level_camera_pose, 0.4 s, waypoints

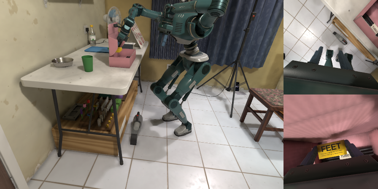R -181 286 1300, -46 88 5, 13 1 99, 87. L 137 214 1152, -20 98 -7, -37 -1 93, 50. Base. Camera 1153, 2 47 88, 100 -4 0
R455571575454588505513501599087 L534553538480598493463499593050 B500500500

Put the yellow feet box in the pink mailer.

R455578575454589505513501599077 L534554538
